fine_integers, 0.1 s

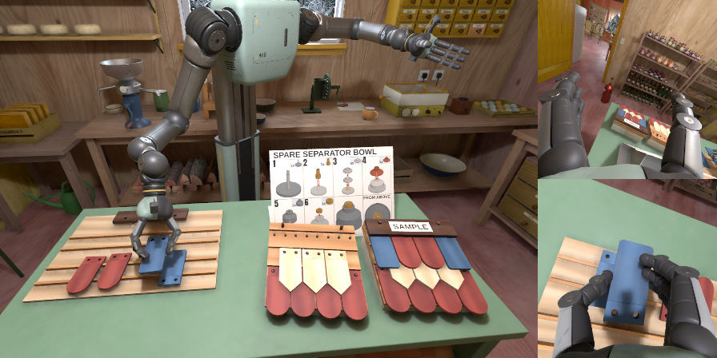R 329 -634 102, 48 -37 -80, -35 -91 20, 41, tips 0 -30 145, 23 26 146, 0 29 146, -23 38 147. L 626 264 542, 84 -54 -7, -50 -81 30, 126, tips 0 76 145, 23 -74 147, 0 -74 147, -23 -74 147. Base. Camera 902 -771 654, -60 59 -54, 70 72 0
32894,-63372,10213,26889,-4131,8040,4097,0,-3012,14456,2303,2553,14558,0,2855,14646,-2303,3811,14696,62566,26421,54237,19350,-2542,16470,12610,0,7574,14486,2303,-7405,14655,0,-7405,14655,-2303,-7405,14655,0,0,0

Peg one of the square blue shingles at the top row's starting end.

36717,-59930,11956,26741,-4583,7925,2753,0,-2912,14456,2303,2805,14646,0,2769,14609,-2303,2822,14619,62612,26410,54211,19344,-2548,16473,12610,0,7575,14485,2303,-7410,14652,0,-7410,14652,-2303,-7410,14652,4,19,2
